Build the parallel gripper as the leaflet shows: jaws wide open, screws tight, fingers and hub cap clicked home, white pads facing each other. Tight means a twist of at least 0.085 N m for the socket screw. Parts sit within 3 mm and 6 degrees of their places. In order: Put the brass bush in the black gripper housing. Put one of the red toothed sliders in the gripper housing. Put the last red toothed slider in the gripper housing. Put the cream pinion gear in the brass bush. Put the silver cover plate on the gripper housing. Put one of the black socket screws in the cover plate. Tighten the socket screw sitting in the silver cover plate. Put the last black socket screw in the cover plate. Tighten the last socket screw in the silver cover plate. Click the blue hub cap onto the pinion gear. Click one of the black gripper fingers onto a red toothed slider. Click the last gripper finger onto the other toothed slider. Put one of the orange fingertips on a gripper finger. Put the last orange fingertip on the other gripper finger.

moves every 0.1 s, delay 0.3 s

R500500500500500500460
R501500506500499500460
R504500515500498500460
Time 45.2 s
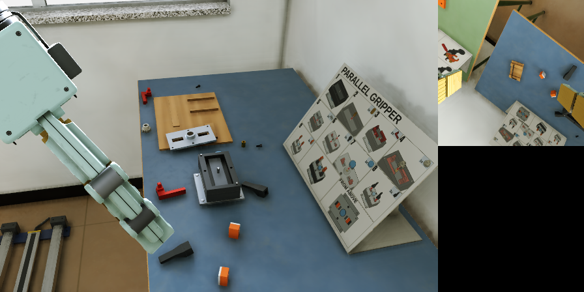C537 R469590332550586494448535578176e385407342

R508500528501496501460
R512501541501494501460
R515501552502493502460
R517502559503492502460
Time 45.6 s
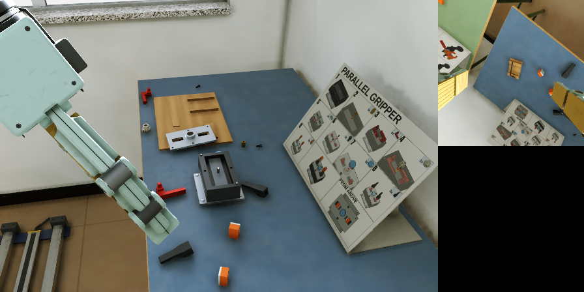C537 R471590339550587496446535577145e386407345

R518502561503492502460
R518501562504493502460
R518501562504494503460
R518501562505495503460
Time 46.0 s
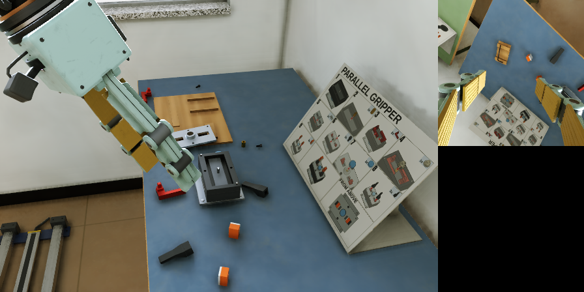C537 R478591363547588502437532571087e390409356

R519501563505496503468
R518500564504496503500
R517500566503497502500
R516500567503497502500
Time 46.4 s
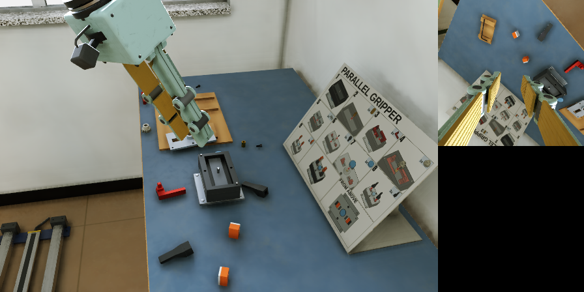C537 R486593388541591510431524568029e396413366

R515499567503498502500
R515499565504498503500
R515500563504498502500
R516502561504498502500
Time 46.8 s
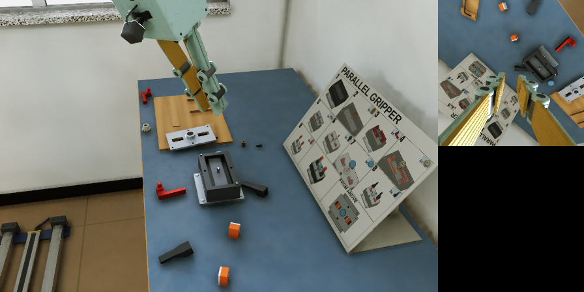C537 R494593414536592514427519566026e402418378

R516502561505498502500
R516502560506498502500
R517502558506498502500
R517505558506498502500
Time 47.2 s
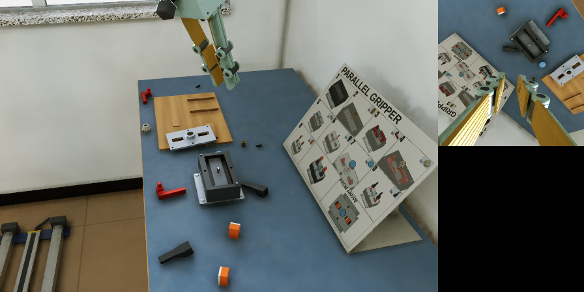C537 R501594440531593517425513565026e407425391

R517511557505498502500
R517516555505498502500
R516522547505498502500
R514528535504499502500
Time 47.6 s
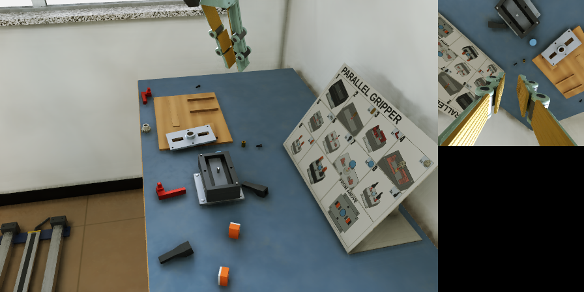C537 R509597465527594522424507564026e415434403

R510526523503499501500
R506520512503499501500
R502511504
hold
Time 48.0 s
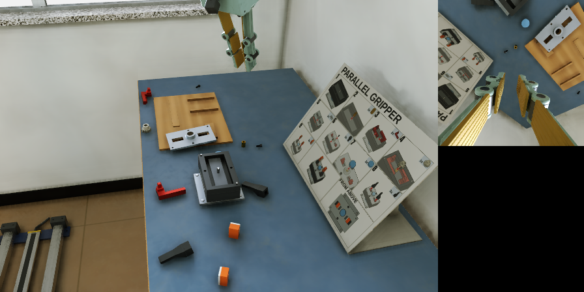C537 R514608481522595524423501563026e424447413

hold
R501500499
hold
hold
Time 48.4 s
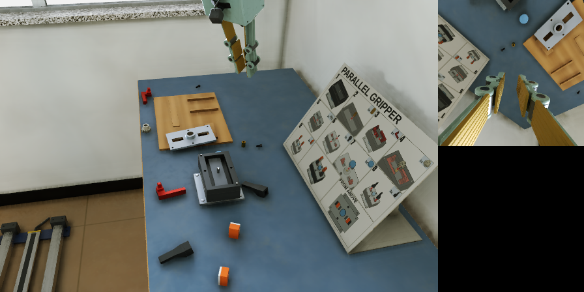C537 R515611482521594526422500563026e426449414

R501500500
hold
hold
hold
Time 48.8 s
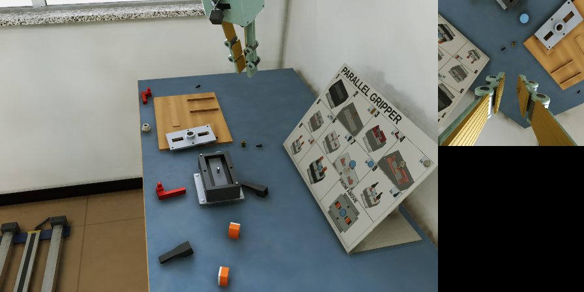C537 R515611482522594527422500563026e426449414

R500501500
R500504500e500503501
R500508500e499508500
R500514500e499514500
R500518500e499518500
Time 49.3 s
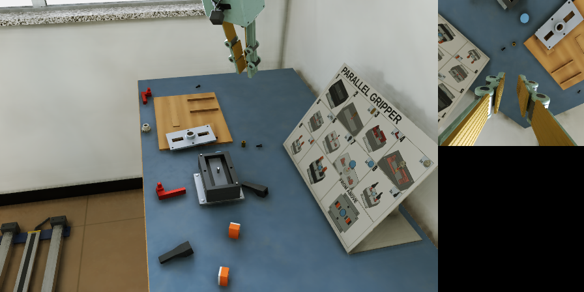C537 R515611482522594527422500563026e426450414

R500522500e500521501
R500527500e502524502
R500525500e501522501
R500520500e499520500
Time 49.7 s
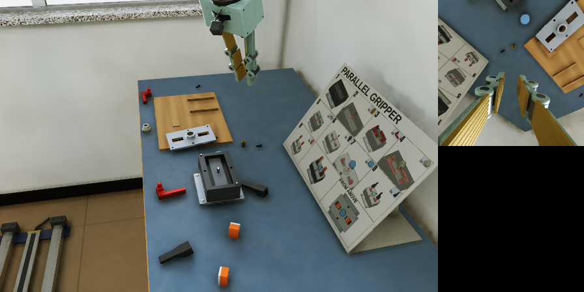C537 R515619482521594527422500563026e426457414

R500519499e499520500
R500522500e500521501
R500521500e500520501
R500517500e499518500
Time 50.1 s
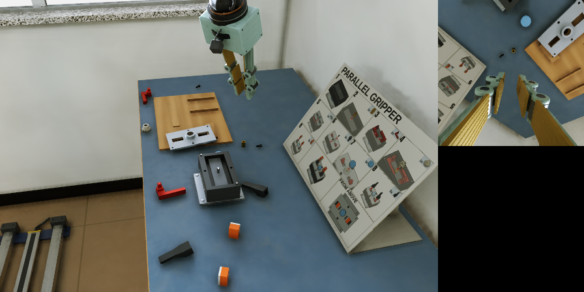C537 R515630482522594527422500563026e426467414

R500518500e499519500
R500521500e499521501
R500521500e499521501
R500520500e499520500
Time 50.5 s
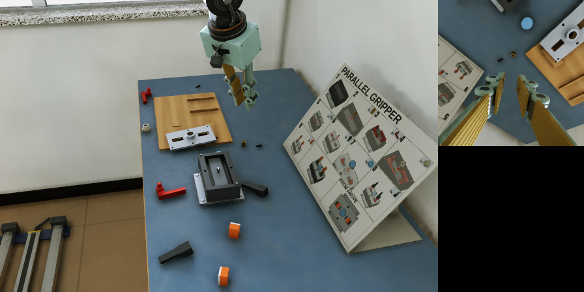C537 R515639482522594527422500563026e426476414

R500521500e500520501
R500520500e500520501
R500519500e499519500
R500519500e499520500
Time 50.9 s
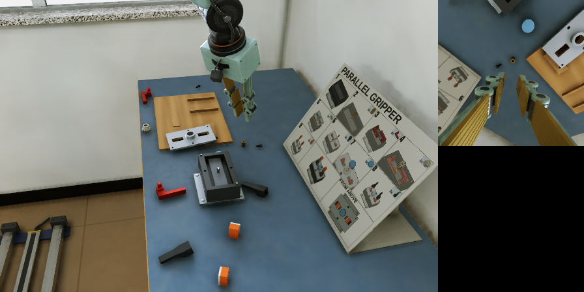C537 R515647482522594527422500563026e426483414

R500521500e499520500
R500519500e499520500
R500514500e497517499
R500509500e497511499
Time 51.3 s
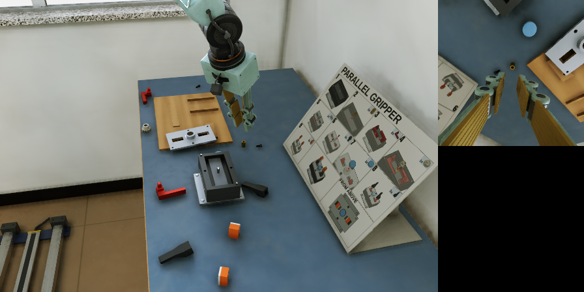C537 R515657482522594527422500563026e426494414

hold
hold
hold
hold
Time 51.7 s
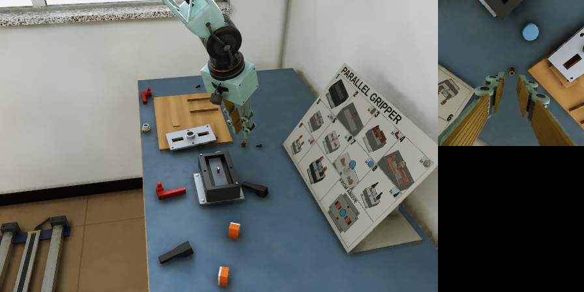C537 R515661482522594527422500563026e426499414

hold
R500506501500501500500
R501513502
R501518503
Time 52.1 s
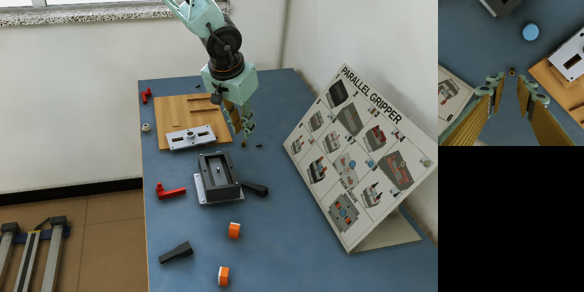C537 R515661482522594527422500563026e426499414

R502518503
R502516503
R502513502
R501508501
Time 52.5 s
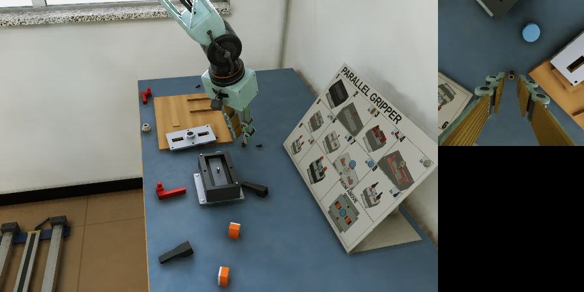C537 R516668483522594526423500564026e429503416

R501507501
hold
hold
hold
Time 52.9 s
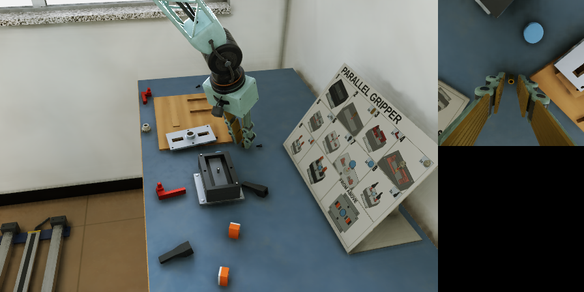C537 R516672484522594527423500564026e430507418

hold
hold
hold
R499500500
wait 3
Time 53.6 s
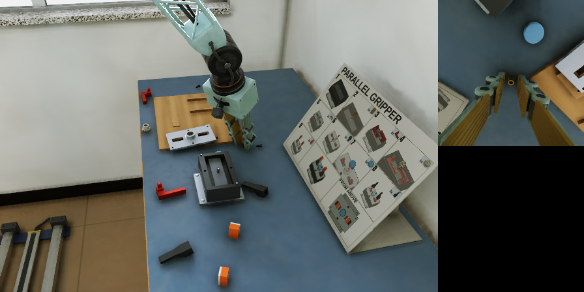C537 R516673484522594527423500564026e431507418

R500500500499500500474
hold
hold
hold
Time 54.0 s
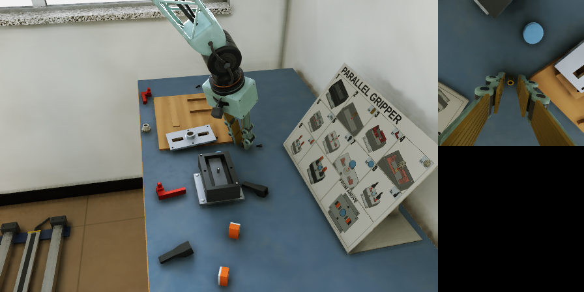C537 R516672484522594526423500564026e430506418

hold
hold
R500496500
R500489500
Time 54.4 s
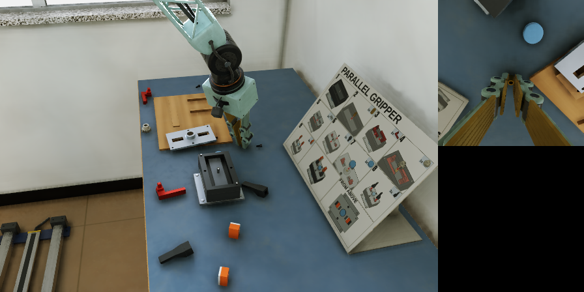C537 R516672484522594526423500564010e430507418

R499478496500501500500
R496468490500502500500
R491464479500503501500
R485468466500504501500
R481476456500505501500
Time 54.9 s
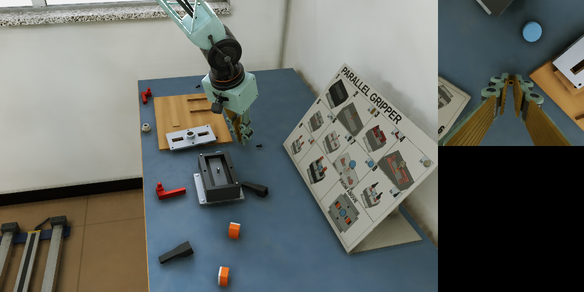C537 R516668483522594526423501564010e428503416

R478484450499506501500
R478492448498506502500
R477495448498505502500
R479498451498504502500
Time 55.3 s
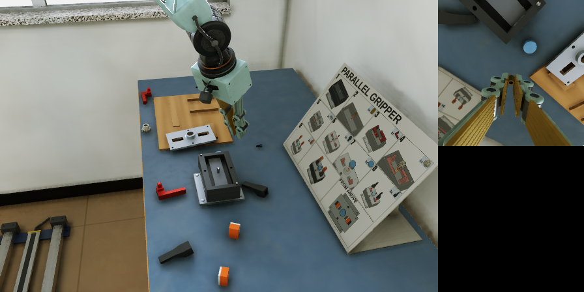C537 R509653467525593526428500570010e417486402

R481502457498504502500
R486506469
R492510482
R497510492
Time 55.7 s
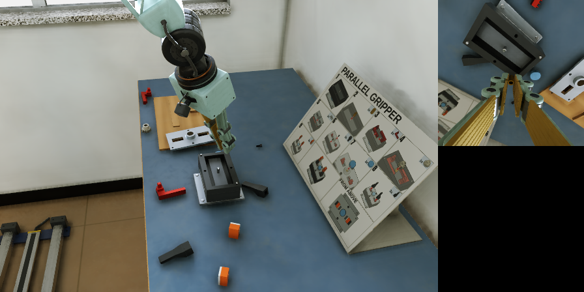C537 R500650445527593524434500575010e411478391

R499506498
hold
hold
hold
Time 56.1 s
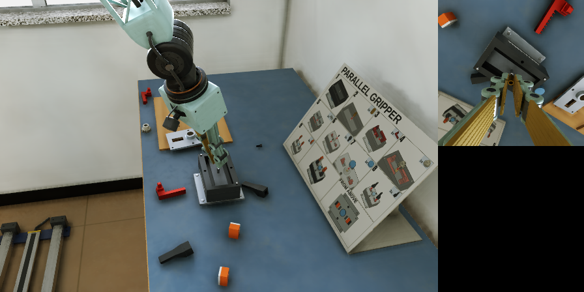C537 R496653438526594522435500576010e412478390

R500504500
R500508500
R501509500501501499500
R500508500
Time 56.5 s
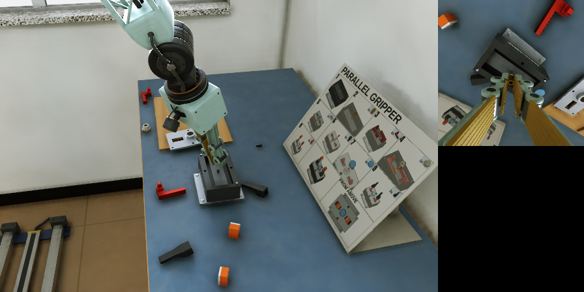C537 R496654438526594522435500576010e413478390

R500508500
R500508500
hold
R500501500
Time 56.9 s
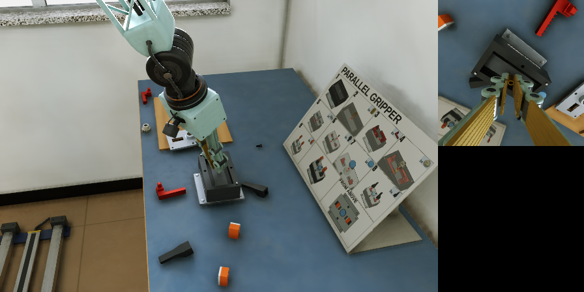C537 R496658438527594522435500576010e415480391

R501501501500500500500
hold
R500501500
R500501500500500500510
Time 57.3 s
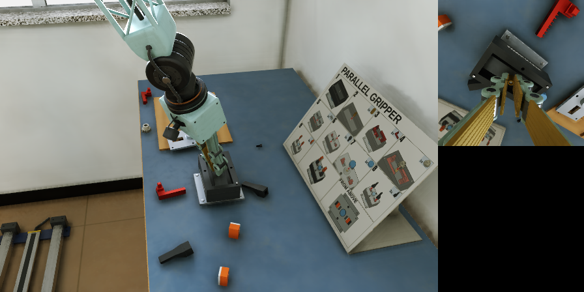C537 R496659438527594522435500576010e416481391

R500501500500500500508
hold
hold
hold
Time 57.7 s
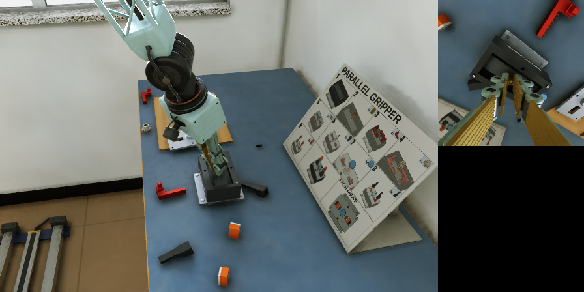C537 R496659438526594522435500576013e416481392

hold
R499493499
R497486500500499500500
R491482508498496500500
R486484520497492499500
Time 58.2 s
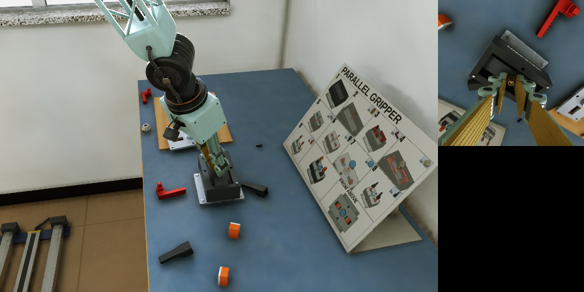C537 R496659438526594522435500576019e415480391

R479490534495486497500
R475495544493481496505
R474498551492478496500
R474499551492475495500
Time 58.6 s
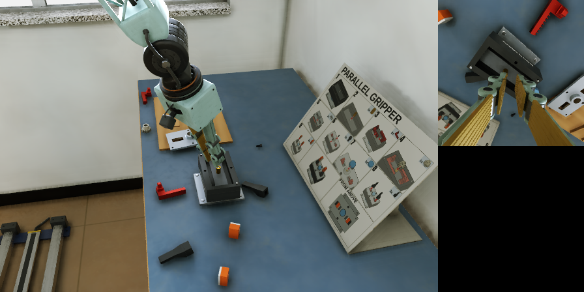C537 R492652444526594522428504570019e408476394

R473500551491471495500
R473500551490469495500
R473501551490468496500
R473502551490467496500
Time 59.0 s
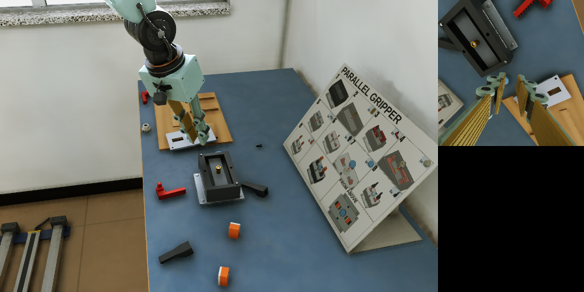C537 R480651466526595518409517539024e400477408

R473501552491466496500
R473501552491465496500
R474501551490464496500
R474502551490464497500
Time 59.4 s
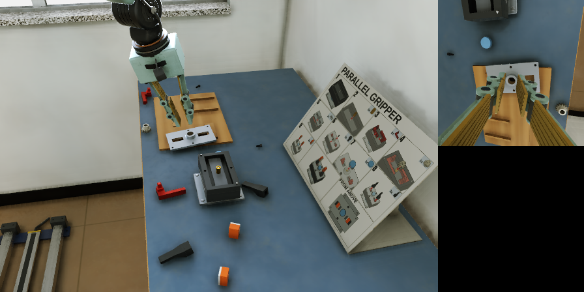C537 R470651485525596515404526493024e395480419

R473501551491464497500
R473502551491465497500
R473501551492466497500
R474501551492467498500
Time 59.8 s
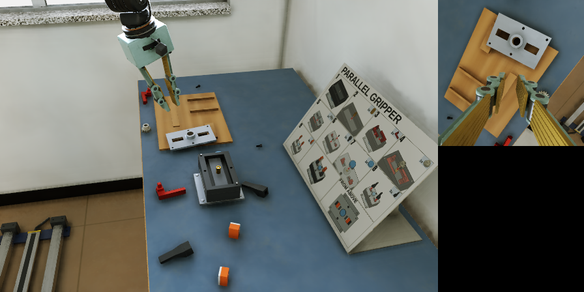C537 R457652511523597511429524434024e387487437

R474501550493469498500
R474503551493471499500
R475505551494473499500
R476509549495476499500
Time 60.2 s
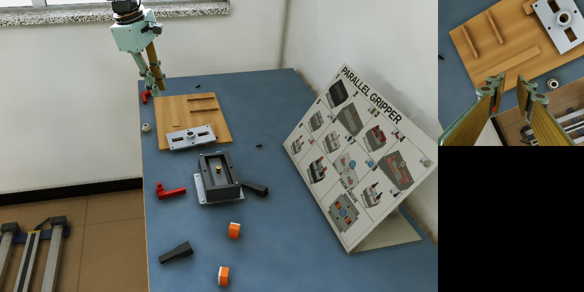C537 R445652534522597507472513405024e381495451

R479514543497480499500
R484518535498485500500
R492517521499490500500
R498514509501494500500
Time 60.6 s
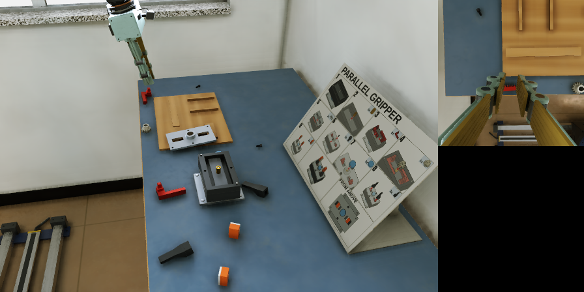C537 R434655556521598504512502401024e376507465

R501508502
hold
hold
hold
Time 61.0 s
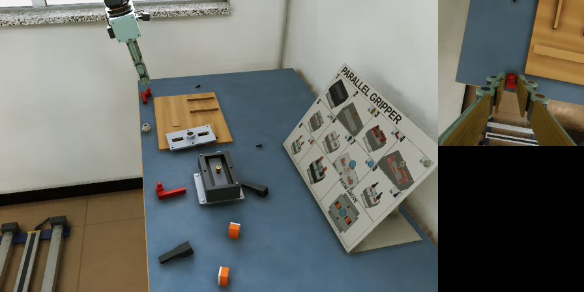C537 R430661564520598504525498403024e375513470

R502505499500499500500
R503510498500498500500
R503514498
R502513499
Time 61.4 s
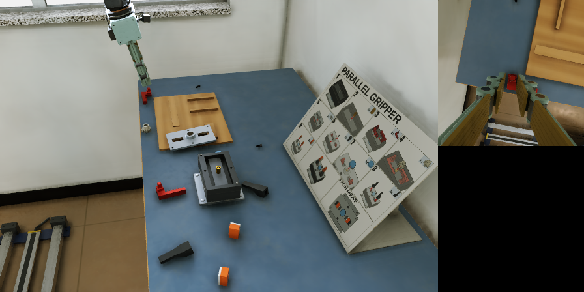C537 R431662564520598505525500403024e376513470

R501511500
R501508500
R501504500
hold
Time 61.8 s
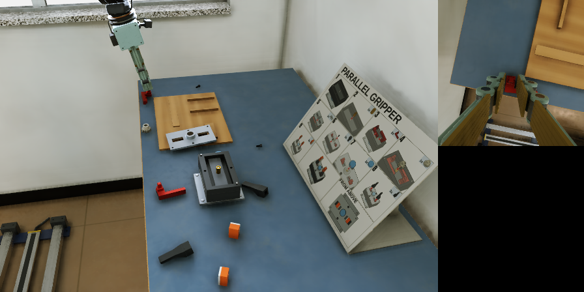C537 R432667563520598505527500404024e377515471

hold
hold
R499500500500500500476
hold
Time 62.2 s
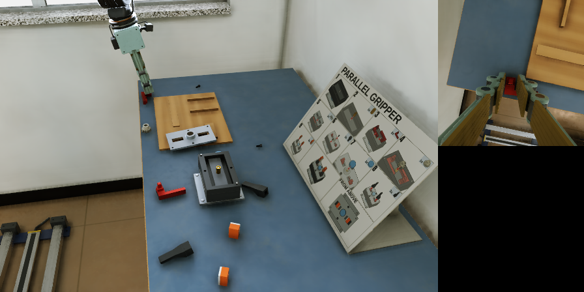C537 R432669563520598506527500404024e377516471

hold
hold
hold
hold
R500499500
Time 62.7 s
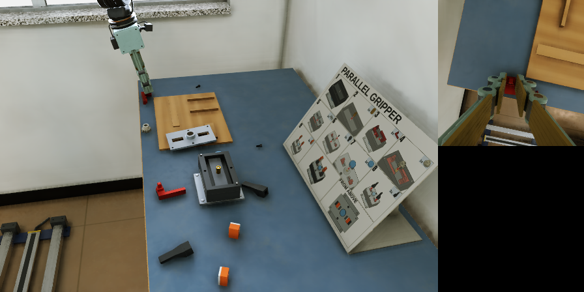C537 R432669563520598506527500404009e377516471

R501492500
R501483499
R504472493
R509467484500500499500
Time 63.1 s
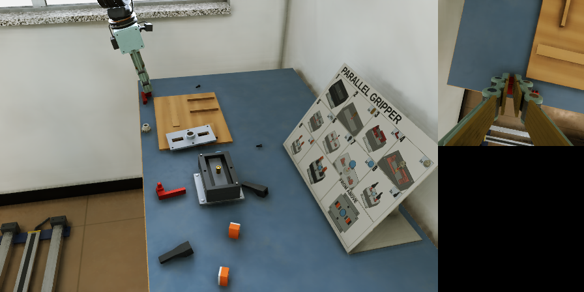C537 R432669563520598506527500404009e377515471

R516468471500501499500
R522475459
R526484453499501499500
R527490450
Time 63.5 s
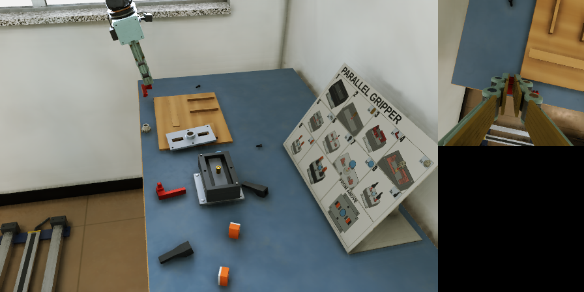C537 R435656558521597507527501404009e377505462

R527495450498502498500
R528497449498502498500
R527497450498502498500
R528498450499502498500
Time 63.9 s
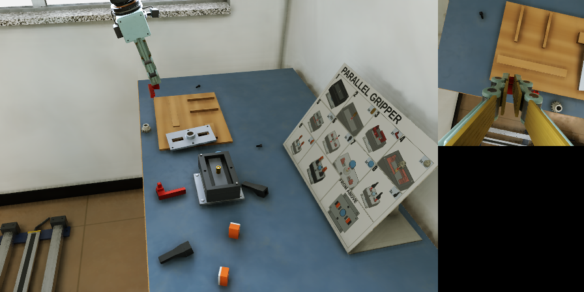C537 R446650537523597508526501403009e382494448

R527498450499502498500
R528498449499502498500
R528497449499502498500
R528497450499502497500
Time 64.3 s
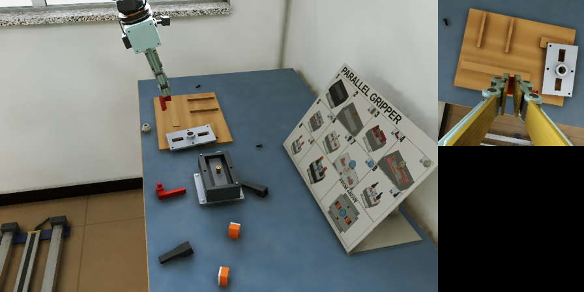C537 R458649515526596507524501403009e387486436

R527498450
R527498450498502497500
R528498450
R528498450499502498500
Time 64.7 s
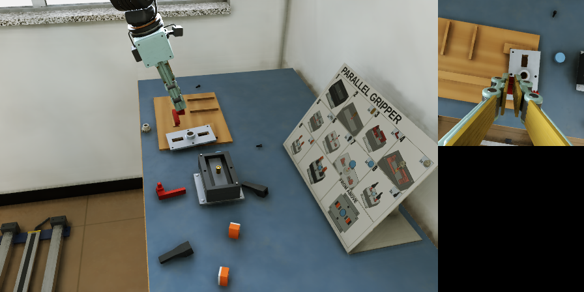C537 R470648492529595508522502402009e392481423

R528498450
R526499451499501498500
R524502456499501498500
R520505464499502498500
